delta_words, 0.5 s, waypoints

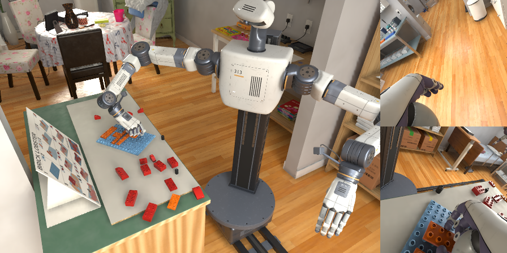R -271 859 1128, 8 99 7, 90 -4 -43, 16, tips 16 26 106, 17 68 108, 7 45 63, -10 43 56, -22 42 51. L 416 760 570, 0 100 0, 58 0 82, 96, tips 15 12 123, 21 -106 124, 4 -106 125, -13 -107 122, -28 -104 102. Base. Camera 888, 0 58 81, 100 1 0

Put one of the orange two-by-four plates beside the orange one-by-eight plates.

R down 10 tipaway 2 cw 1 tipleft 1 close 15t500503498i501494498m500499501r500500500l500500500 L right 0 B500500500
